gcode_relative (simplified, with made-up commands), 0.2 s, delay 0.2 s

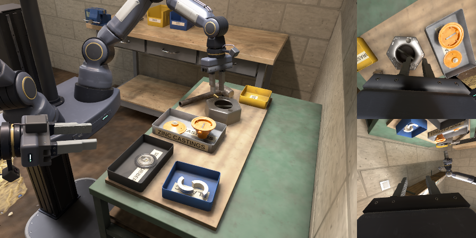R 463 -315 1149, 63 75 -19, -77 64 0, 50. L 563 262 1032, 18 -11 -98, -54 -84 0, 30. Base. Camera 821 -654 1501, -34 76 -55, 90 43 4

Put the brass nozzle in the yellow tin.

T2 G91 G1 X-5.8 Y19.7 Z2.2 A0.3 B0.6 C0.6 S29.9
